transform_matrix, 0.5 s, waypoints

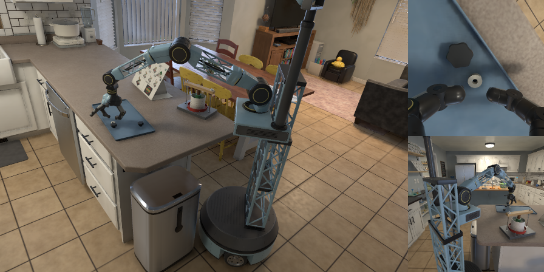R 949 38 45, 6 0 -100, 100 2 6, 29, tips 0 -27 158, 30 124 157, 0 25 161, -30 124 157. Base. Camera 248 1515 923, 6 -85 -52, -99 -13 10
matrix: -0.023 0.998 0.063 0.949 1.000 0.023 -0.005 0.038 -0.006 0.063 -0.998 0.045; gripper: 0.029; thumb: 0.000 -0.027 0.158; index: 0.030 0.124 0.157; middle: 0.000 0.025 0.161; ring: -0.030 0.124 0.157
base: 0.000 0.000 0.000

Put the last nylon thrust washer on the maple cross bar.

matrix: -0.014 0.998 0.063 0.947 1.000 0.015 -0.006 0.037 -0.007 0.063 -0.998 0.011; gripper: 0.030; thumb: 0.000 -0.028 0.158; ring: -0.030 0.124 0.158
